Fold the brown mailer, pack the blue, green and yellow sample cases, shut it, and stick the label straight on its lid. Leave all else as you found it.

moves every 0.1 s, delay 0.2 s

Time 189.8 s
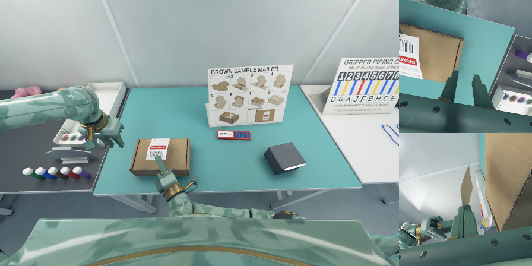C555 R457632311449500586500600500000e554613251 L427626322500600500400500499028e376549279 E500555

R498522502497499500500 L555519523
R500521502495499499500 L543525518
R501518502493500499500e497498503 L528532512
R500511500 L513534506
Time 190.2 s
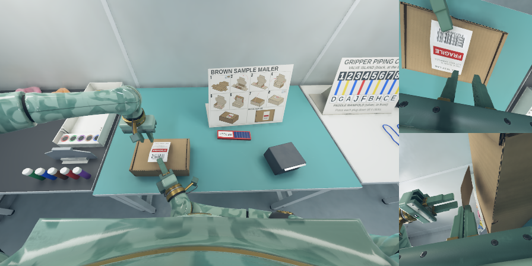C555 R457641312448504586500600495000e552613251 L450634332500600500400500498028e395556295 E500555

R499504499498500500500 L503531502
R499501499 L499523500
R500499500500500500514 L500513500
R500499500500500500509 L500505500
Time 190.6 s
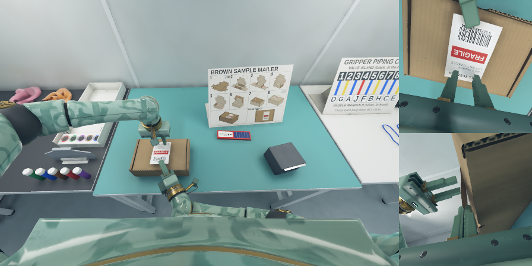C555 R457646312448509585500599490000e551613252 L455649334500600500400500498028e401564296 E500555

R501502498
R504500492
R509498486
R511497483
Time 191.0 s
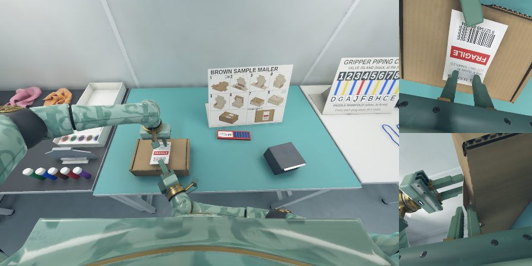C555 R457645311448509585500599490008e552613251 L456649334500600501400500499028e401564296 E500555

R514495484500500500510 L500503499
R526488490 L500497495
R540480497501500500512 L500491489
R548477499 L501492479
